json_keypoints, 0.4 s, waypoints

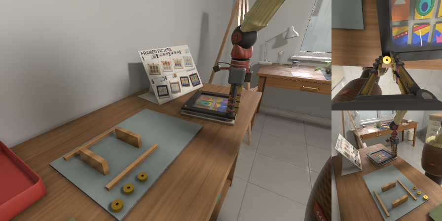R 394 -338 905, -1 1 -100, -23 -97 0, 24. Base. Camera 490 336 1218, 24 -86 -44, -97 -26 -1
{"arm": {"points": [395.0, -338.9, 1025.2, 399.1, -317.0, 905.3, 389.1, -359.4, 905.1]}, "base": [0.0, 0.0, 0.000]}

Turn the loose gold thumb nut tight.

{"arm": {"points": [394.0, -338.3, 1026.2, 400.3, -309.4, 906.3, 385.5, -365.8, 906.1]}, "base": [0.1, 0.0, 0.000]}
